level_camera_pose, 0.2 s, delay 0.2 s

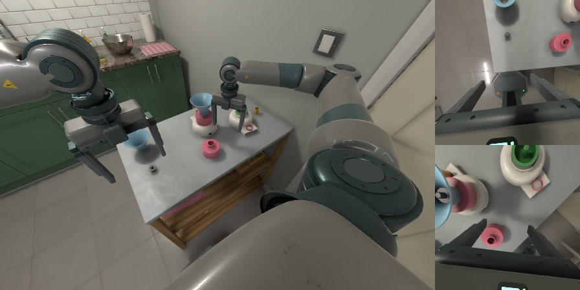R 47 489 547, 0 100 1, 92 0 -39, 116. L -217 346 234, 0 100 0, 79 0 62, 128. Base. Camera 616, 0 76 66, 100 0 0
R512622387500600501592500461116 L446587308500600500579500562128 B500500500

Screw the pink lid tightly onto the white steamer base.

R494629373500600500597500474116 L446587309
